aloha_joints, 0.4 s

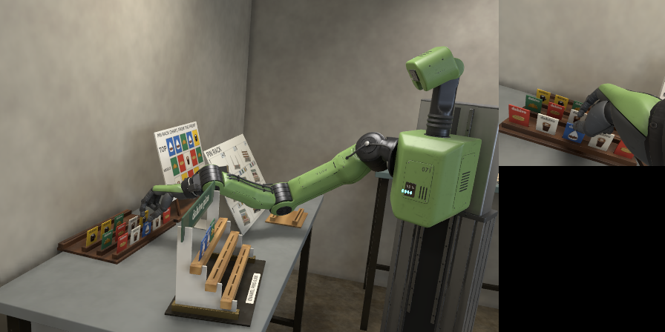R joints 29 45 83 -70 66, 605 -582 80, 42 -21 -88, 32 -88 36, 0, tips 20 41 124, 21 68 125, 5 34 76, -9 33 67. Torso joints 567. Base. Camera 1264 496 552, -68 -69 -23, -72 69 7
[0.509, 0.790, 1.447, -1.222, 1.150, 0.00, 0.020, 0.041, 0.124, 0.021, 0.068, 0.125, 0.005, 0.034, 0.076, -0.009, 0.033, 0.067, 0.567, 0.000, 0.000, 0.000]

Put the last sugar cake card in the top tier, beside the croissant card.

[0.480, 0.783, 1.423, -1.176, 1.169, 0.00, 0.020, 0.041, 0.124, 0.021, 0.068, 0.125, 0.005, 0.034, 0.077, -0.009, 0.032, 0.067, 0.567, 0.000, 0.000, 0.000]
